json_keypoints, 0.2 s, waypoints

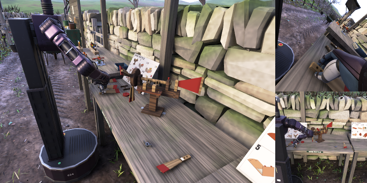R 345 -53 24, 0 0 -100, -7 100 0, 13, tips 13 25 104, 21 50 105, 5 51 105, -8 33 53, -17 33 47. Base. Camera 228 -1251 617, 31 84 -44, 94 -33 3
{"arm": {"points": [344.7, -53.3, 143.9, 346.1, -69.1, 23.9, 343.9, -36.6, 24.0], "thumb": [12.7, 25.2, 104.0], "index": [20.6, 50.0, 105.2], "middle": [5.0, 50.6, 104.9], "ring": [-8.5, 33.4, 52.8], "little": [-17.4, 32.9, 47.3]}, "base": [0.0, 0.0, 0.000]}

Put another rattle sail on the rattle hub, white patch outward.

{"arm": {"points": [344.0, -53.7, 181.7, 344.8, -63.3, 61.6, 343.4, -43.3, 61.7], "thumb": [15.4, 49.0, 94.7], "index": [18.0, 37.2, 101.0], "middle": [4.5, 40.1, 99.7], "ring": [-8.6, 33.5, 51.6], "little": [-17.4, 32.9, 45.3]}, "base": [0.1, -0.1, 0.000]}
